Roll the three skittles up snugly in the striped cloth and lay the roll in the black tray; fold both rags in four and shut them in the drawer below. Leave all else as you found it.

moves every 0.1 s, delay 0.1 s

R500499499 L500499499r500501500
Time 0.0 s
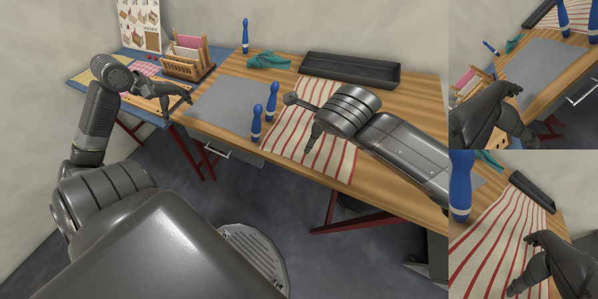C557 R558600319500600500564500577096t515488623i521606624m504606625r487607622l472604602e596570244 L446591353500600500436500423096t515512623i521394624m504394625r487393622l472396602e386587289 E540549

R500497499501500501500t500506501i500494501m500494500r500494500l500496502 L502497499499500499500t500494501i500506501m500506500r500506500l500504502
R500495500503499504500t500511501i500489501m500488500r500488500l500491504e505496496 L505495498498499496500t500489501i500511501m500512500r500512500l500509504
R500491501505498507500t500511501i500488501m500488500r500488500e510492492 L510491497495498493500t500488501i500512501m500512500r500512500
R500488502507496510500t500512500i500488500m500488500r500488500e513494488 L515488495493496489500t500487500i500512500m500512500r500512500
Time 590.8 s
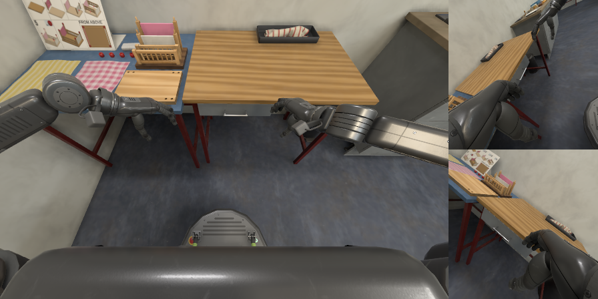C561 R546603334480596521475474593080t515499624i521594625m504594625r488594622l472595607e630555260 L446599323518598492423509436080t515501624i521406625m504406625r487406622l473405606e365558257 E500554

hold
hold
hold
hold
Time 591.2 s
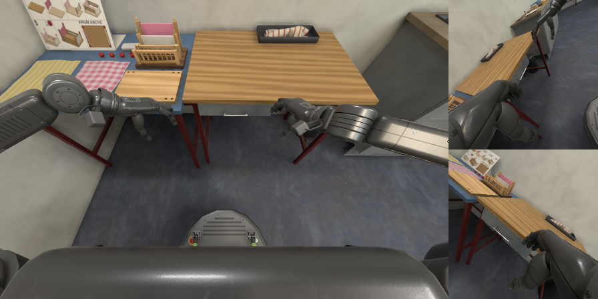C561 R546603334480596521475474593080t515499624i521594625m504594625r488594622l472595607e630555260 L446599323518598492423509436080t515501624i521406625m504406625r487406622l473405606e365558257 E500554

done
